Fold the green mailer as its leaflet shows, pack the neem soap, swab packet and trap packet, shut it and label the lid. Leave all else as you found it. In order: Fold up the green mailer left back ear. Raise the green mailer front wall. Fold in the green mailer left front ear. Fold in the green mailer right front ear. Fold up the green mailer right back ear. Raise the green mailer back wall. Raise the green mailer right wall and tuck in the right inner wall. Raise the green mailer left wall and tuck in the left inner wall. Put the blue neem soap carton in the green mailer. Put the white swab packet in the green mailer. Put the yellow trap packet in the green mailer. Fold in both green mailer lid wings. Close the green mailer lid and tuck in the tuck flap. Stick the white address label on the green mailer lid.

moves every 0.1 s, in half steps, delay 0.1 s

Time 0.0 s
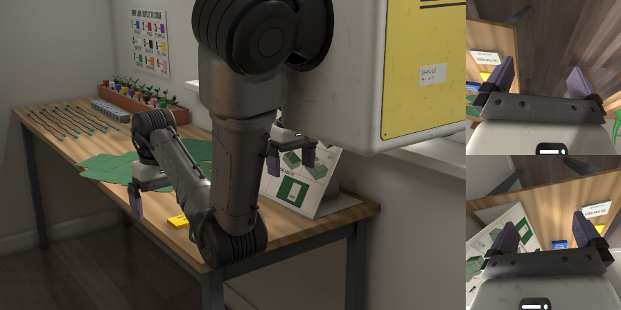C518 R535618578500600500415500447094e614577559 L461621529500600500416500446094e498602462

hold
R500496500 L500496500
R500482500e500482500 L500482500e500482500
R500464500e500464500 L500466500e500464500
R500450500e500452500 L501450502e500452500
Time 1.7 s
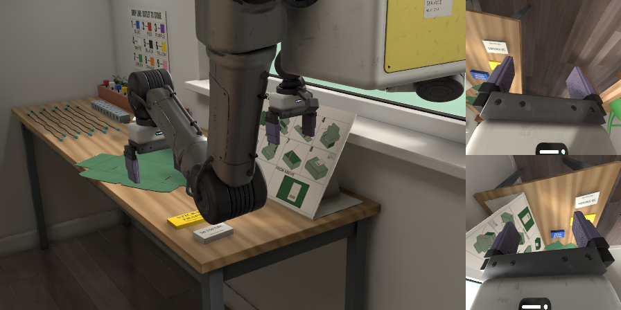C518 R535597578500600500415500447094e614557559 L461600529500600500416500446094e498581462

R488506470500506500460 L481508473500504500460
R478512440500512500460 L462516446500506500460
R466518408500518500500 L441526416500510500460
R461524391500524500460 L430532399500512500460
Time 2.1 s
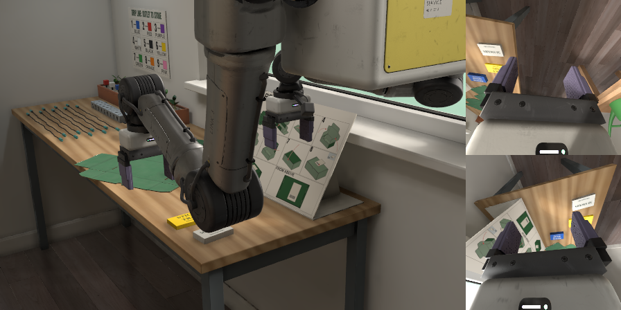C518 R531600567500600500411500454081e612562555 L454603519500600500413500450074e495584454

R455526380500526500500 L424536388500512500460
R453526375500526500500 L423536386500512500460
R452524373500528500500 L425534390500514500460
R454526372500528500500 L429530401500512500460
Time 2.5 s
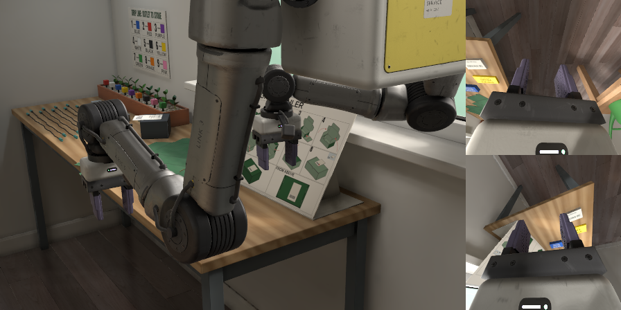C518 R522605541500600500404500472050e602572542 L438611496500600500409500459038e487586434

R455526374500528500500 L443524421500510500462
R455526374500526500500e449536425 L461518444
R456524376498526501500 L480510471498504501500
R454524376498526501500
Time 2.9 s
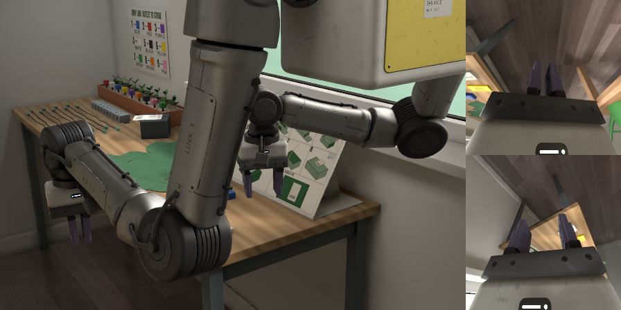C518 R513610515500600500400500491050e592580526 L429615483500600500407500463002e483586425

R456524382500526500500 L500500500
R460522391501524502500
R468516414501520502500
R478512440500514500500e477504458
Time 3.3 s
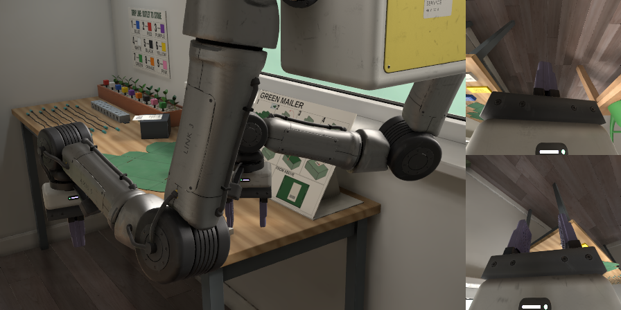C518 R505615492500600500400500508050e583584509 L429615483500600499407500464000e483586424

R490506469
R496502491
hold
hold
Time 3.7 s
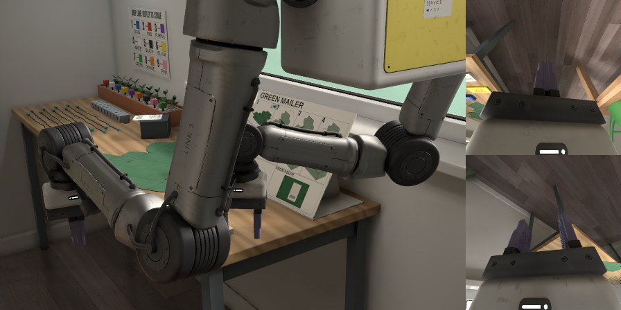C518 R503616488500600500401500511050e581584506 L429615483500600500407500464000e483586424

hold
B503500498
B508500495
B514500491
B519500487
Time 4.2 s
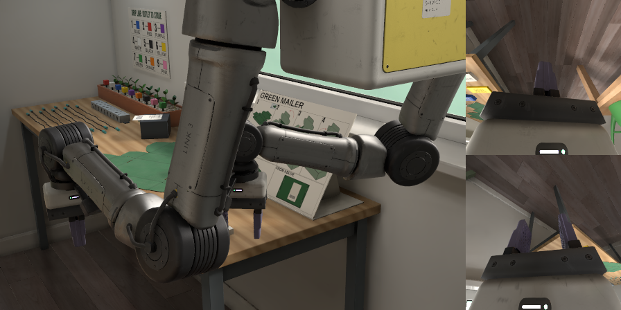C518 R503616490500600500401500512050e581584508 L429615486500600499407500464000e481586428

B524500483
B529501480
B535502477
B540502473
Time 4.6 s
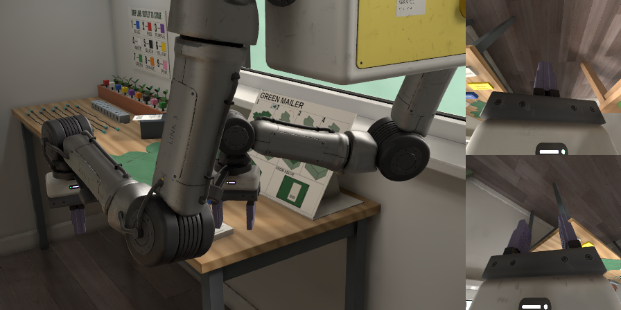C518 R499616502500600500401500517050e578584517 L425615501500600499405500469000e474586442

B545503470
B549505467
B554506465
B558508462
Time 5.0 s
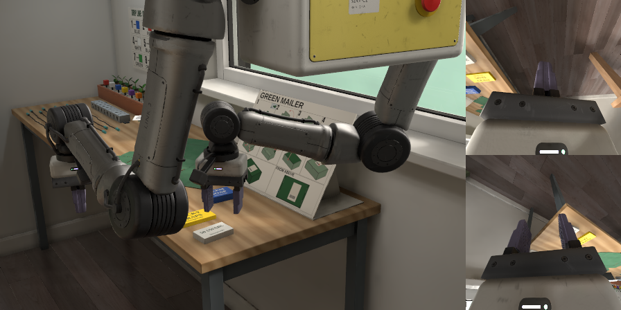C518 R493616523500600500403500526050e572584532 L419615529500600499402500478000e462586467

B562510460
B565513458
B567515457
B569518455
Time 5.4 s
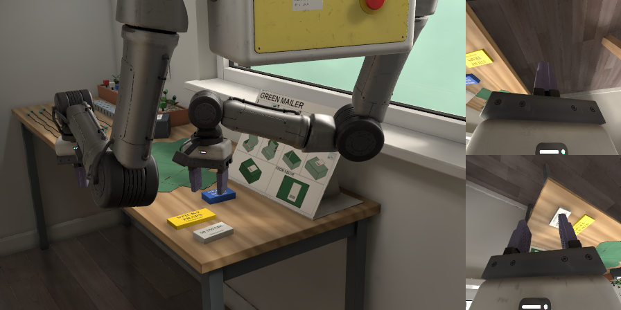C518 R484616551500600500407500537050e563584550 L412615566500600499401500489000e446586499

B571521453
B572524452
B572526452
B571529452
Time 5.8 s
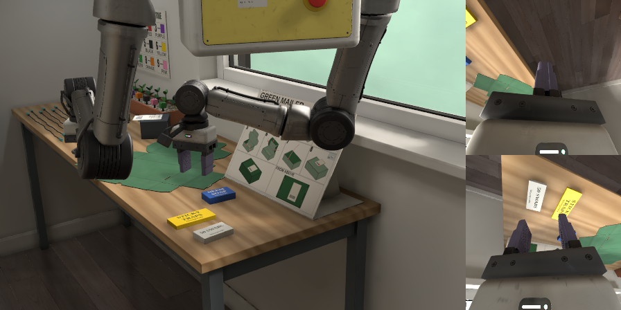C518 R475616583500600500413500549050e553584572 L405615607500600499400500503000e430586537

B570532452
B570534452
B568536452
L503500501502500499500 B564538453
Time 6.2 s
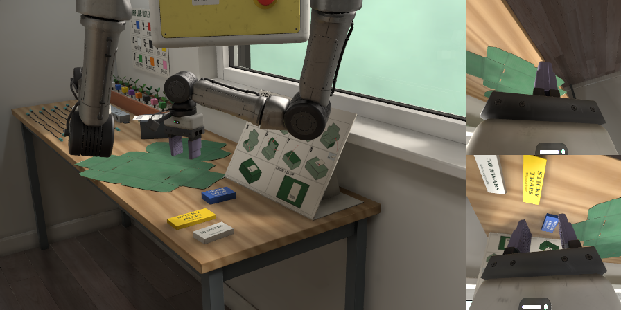C518 R466616615500600500421500561050e541584592 L401615649500600499401500517000e415586575

B561539454
B558539456
B554539457
B549538459
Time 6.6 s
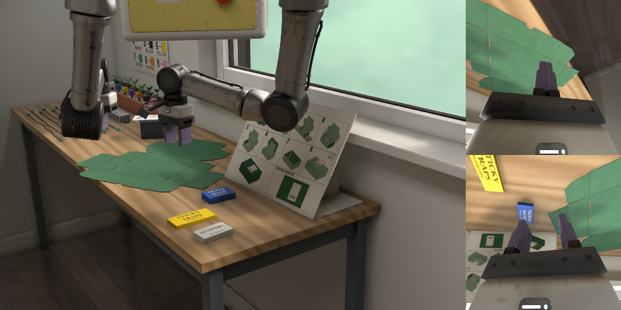C518 R459616644500600500429500571050e530584611 L398615686500600500404500530000e402586610

B545537462
B541536464
B537535467
B533532469
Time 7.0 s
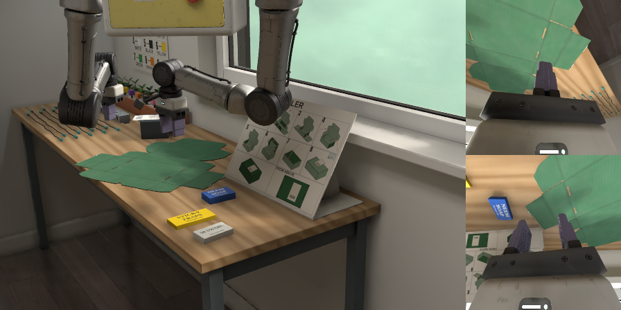C518 R454616666500600500437500578050e521584625 L398615714500600500408500540000e393586637

L499500498 B529529472
B525526475
B520523479
B516520483
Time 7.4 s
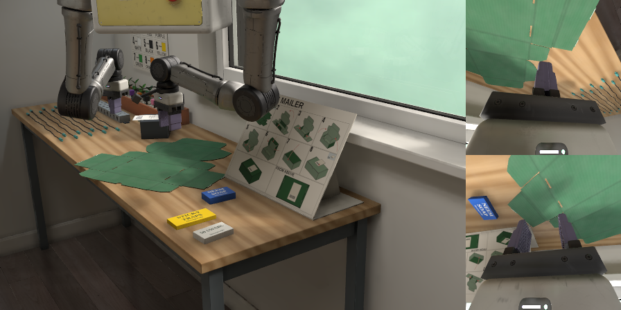C518 R450616681500600500444500583050e514584634 L398615734500600500412500547000e388586656

B513516486
B510511490
B506507493
B503504497
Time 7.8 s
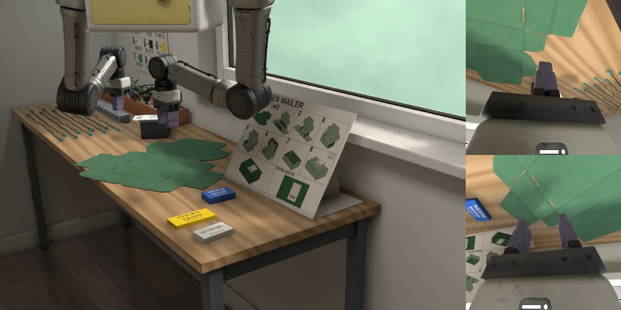C518 R449616688500600500447500585050e511584637 L399615743500600500414500550000e386586664

hold
hold
hold
hold
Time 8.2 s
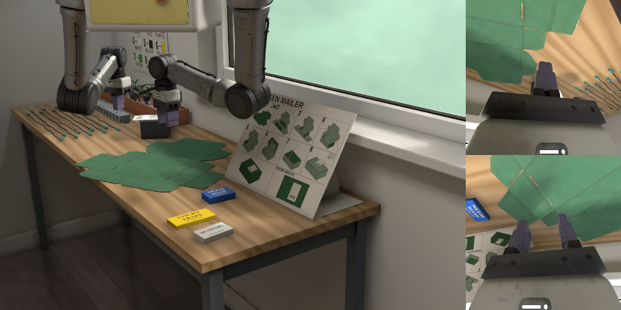C518 R448616688500600500447500585050e511584638 L399615743500600500414500551000e386586664

hold
hold
Re507498508
Re521492526
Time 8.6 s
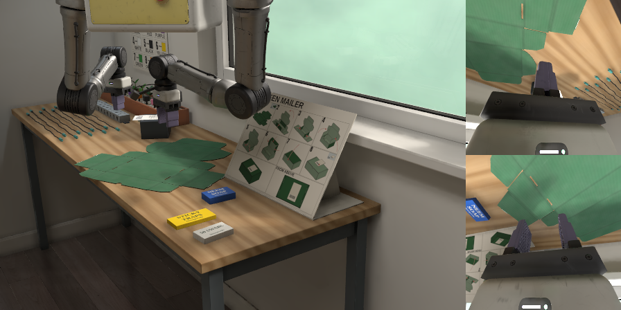C518 R448616688500600500447500585050e511584638 L399615743500600500414500551000e386586664

Re533484541
Re535480546
R500502500e533478545 L500502500
R499516503e525482537 L499516503
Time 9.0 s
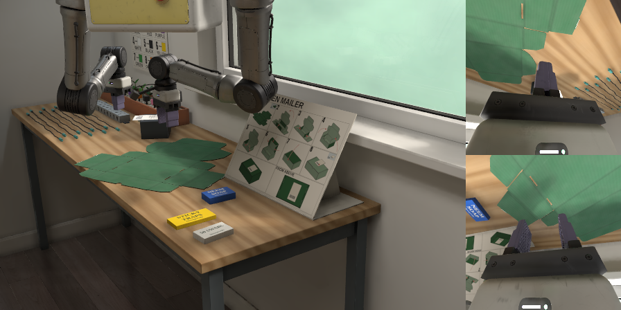C518 R448616688500600500447500585050e518580647 L399615743500600500414500551000e386586664

R496534506e511488522 L498532507
R494560511e496498506 L496556512
R489580515 L493574516
R488594520 L492590518
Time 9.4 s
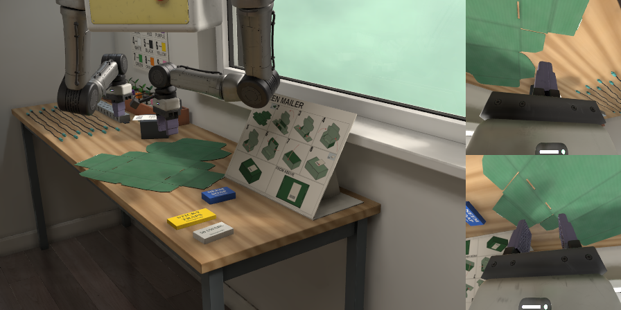C518 R447627690501600500447501585050e518579650 L398626745500600500414500550000e386586665

R488600520 L493596520500498500500
R488598520 L492594518
R489590517501498502500e460496507 L494584517
R492576512 L494564513
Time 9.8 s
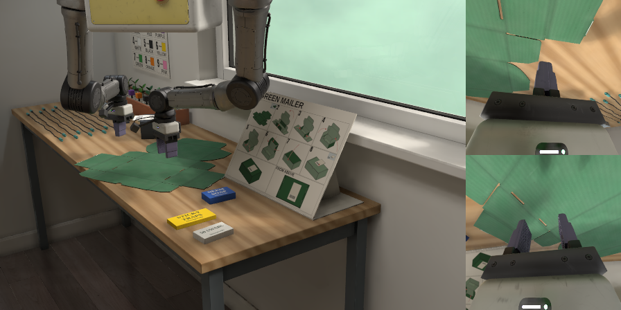C518 R445647694500600499447501585050e509579650 L396645749500600499413500550000e388585669

R497560508 L498544512
R499546503 L500522504
R500534500 L498508501
R500522500
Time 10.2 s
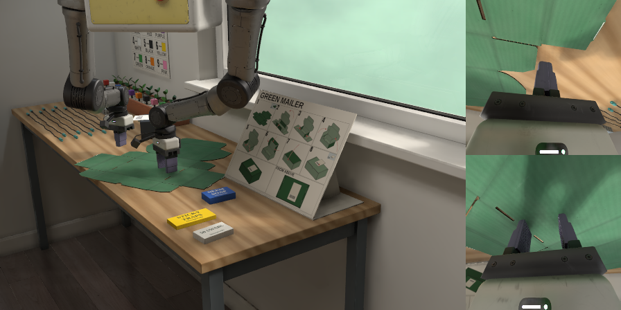C518 R444658695500600500447500585050e504579650 L396651750500600500413500550000e389585672

R500510500
R500512500
R500514500
R500516500e496498506
R500518500e497496510
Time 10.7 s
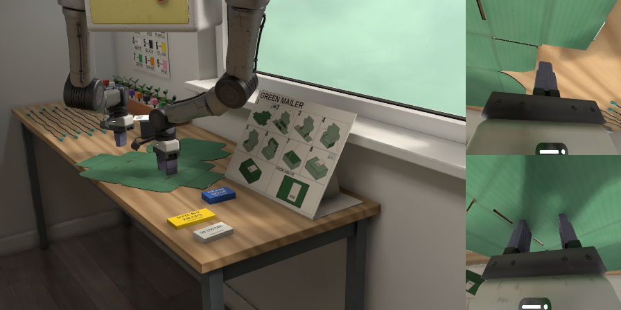C518 R444658695500600500447500585050e503578650 L396651750500600500413500550000e389584672

Re497498508
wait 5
L496498501
hold
hold
hold
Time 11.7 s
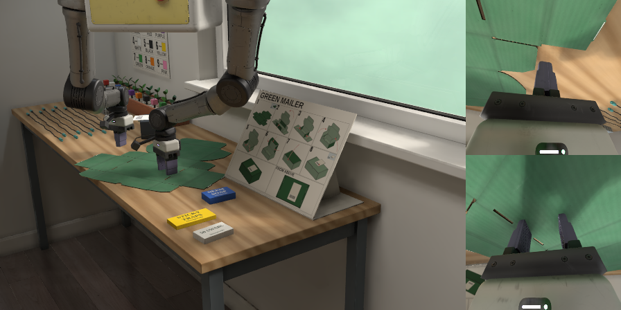C518 R444658695500600500447501585050e504578651 L396651750500600500413500550000e389585672

L497518503
L496536506
L495538504
L496530501
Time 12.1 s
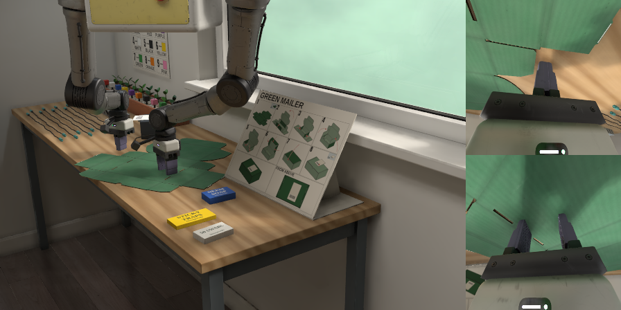C518 R444658695500600500447501585050e504578651 L396656751500600500413500550000e389584674

L503516497
L509504496
L510500494
L509498494
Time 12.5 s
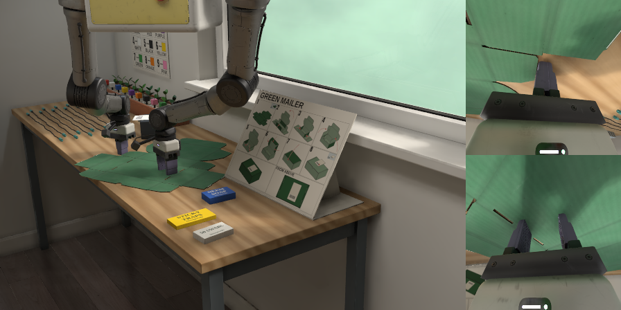C518 R444658695500600500447501585050e504578651 L397659750500600500413500550000e390584674

L507490495
L507482495500500500500
L510474494
L515468490
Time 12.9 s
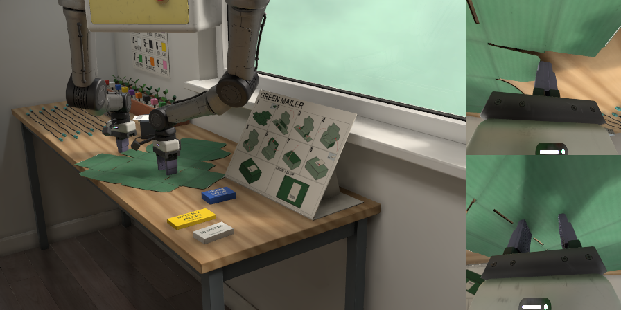C518 R444658695500600499447501585050e504578651 L398655750499600500413499550000e390585672

L524464484
L533464481499500498500
L544470474
L554478468
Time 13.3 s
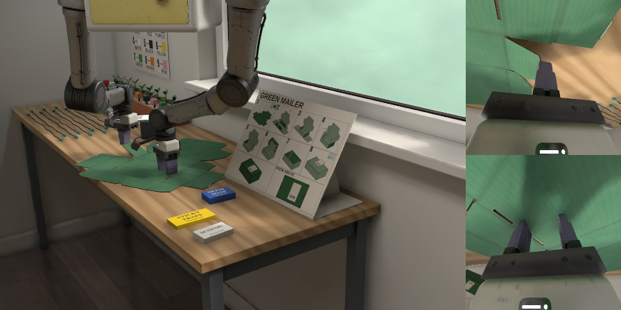C518 R444658695500600499447501585050e504578651 L402646748498600501413498549000e391586667

L563490463
L566502459e536510466
R500520500 L551506467
L548514470
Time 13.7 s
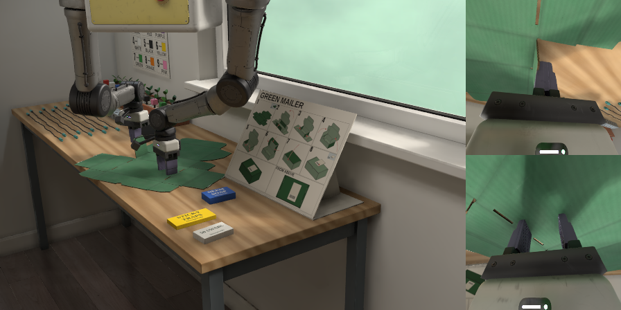C518 R444658695500600499447501585050e504578651 L414645741500600500413499550000e397588661

L545528474
L538536476
L528540483
L517538489
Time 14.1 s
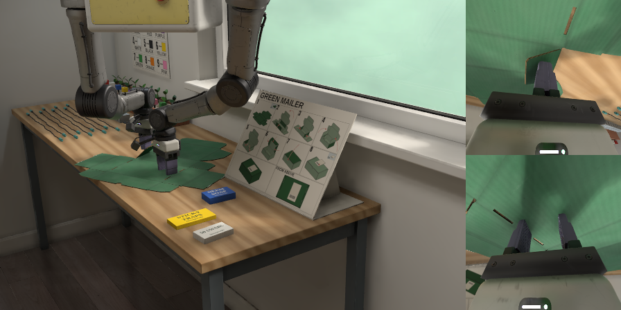C518 R444658695500600500447501585050e504578651 L422652736500600500413500550000e402588659

L509530494
L504518499
L496492501
L488470507
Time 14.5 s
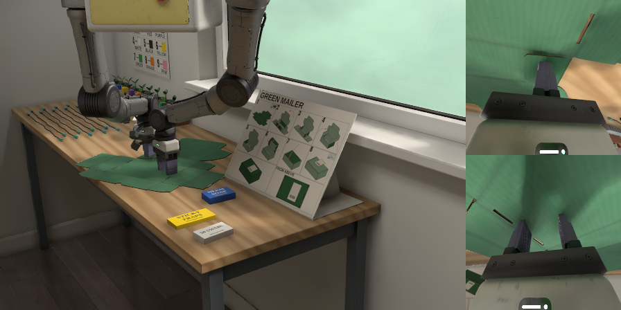C518 R444658695500600500447501585050e504578651 L424655735500600500413500550000e403588659

L474456515
L459452522
L450458530
L446464532
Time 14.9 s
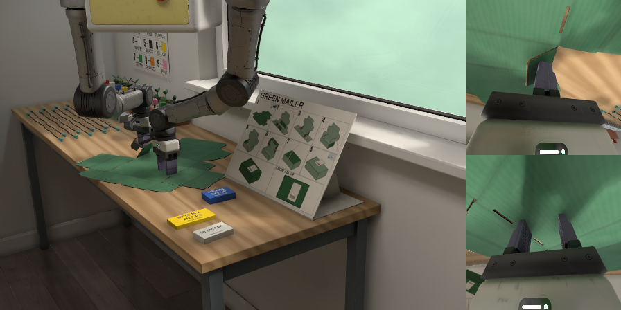C518 R444658695500600500447501585050e504578651 L416646739500600500413500550000e398588660

L464462523
L485458510500500500530
L509464501
L517478495
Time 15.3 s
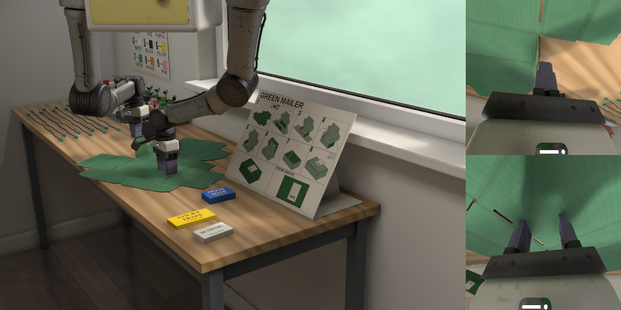C518 R444658695500600500447501585050e504578651 L413639742500600500413500550000e395587662

L515500494
L506518498
L498532501
L496540501
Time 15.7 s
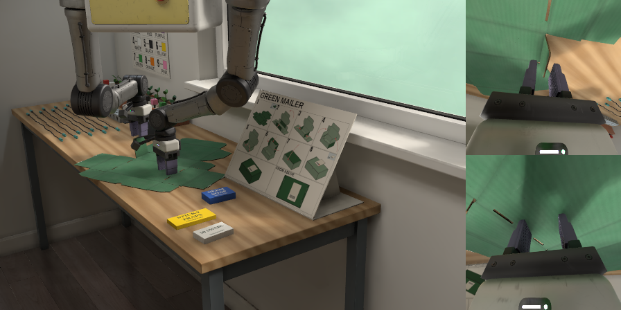C518 R444658695500600500447501585050e504578651 L415641741500600500413500550030e397588662

L498540501
L498534501
L498520501
hold
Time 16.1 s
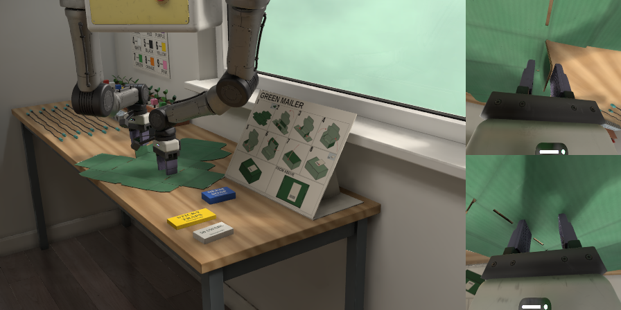C518 R444658695500600500447501585050e504578651 L415648741500600500413500550030e397587663

hold
hold
R500494500 L497500499500500500470
R501468497 L499502498
R499436487
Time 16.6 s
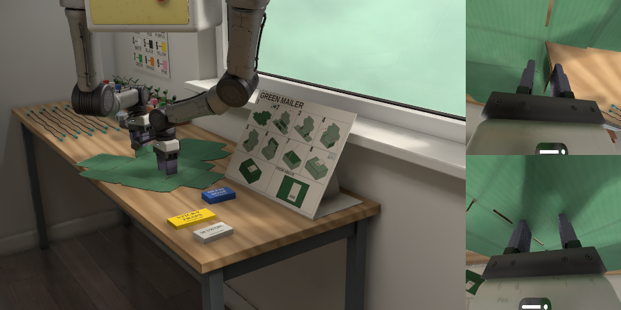C518 R444657695500600500447500585050e506579651 L414648741500600500413500550030e397588662

R502422473e546504491
R501432444e549510477 L500502500
R503448419e545516461
R503462409e536518454
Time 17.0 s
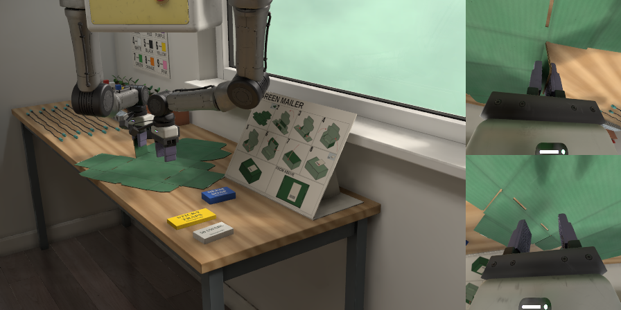C518 R444643687500600500447500585050e515581646 L415648741500600500413500550003e397587662

R503470419e527514459
R500484451
R501494480
hold
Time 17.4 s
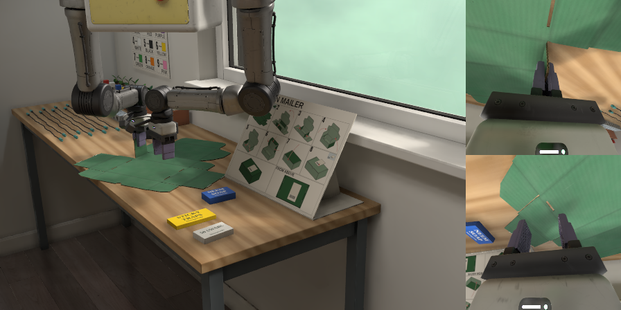C518 R445638674500600500447500584050e519583641 L415648741500600500413500550002e397587662

hold
R501496487 L491502506500506500500
R501492476 L484502508500514500500
R500494478 L493502503501526502500
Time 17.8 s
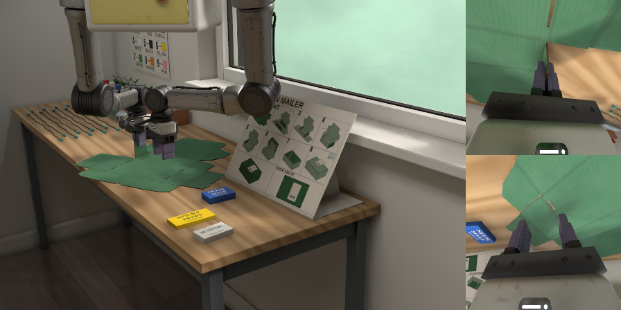C518 R445637673500600500447500585050e519583640 L414648741500600500414500551002e397587663

L512502493500532500500
L538502481500534500500
L555502470500534500500
L563502464500532500500
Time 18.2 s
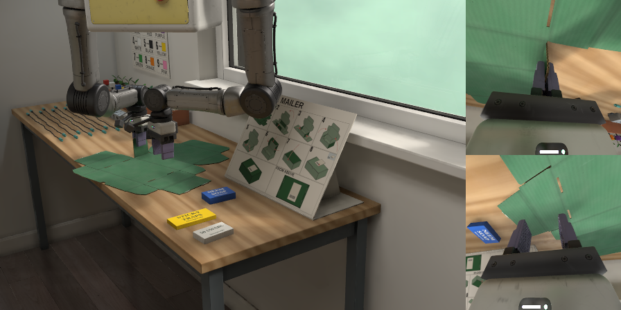C518 R445636671500600500447500585050e520583639 L418648740500600501428499570002e394587662

L560502466500530500500e519504482
L542502475500526500500
L525502482497520499523
L510502492497512499500
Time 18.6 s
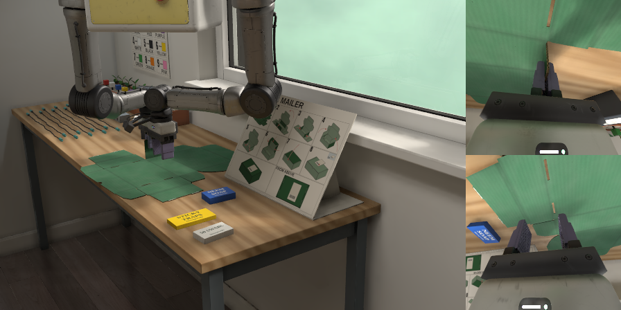C518 R445636671500600500447500585050e520583639 L428648734500600501444499583002e397588659

L503502497
L502502499500500500500
hold
hold
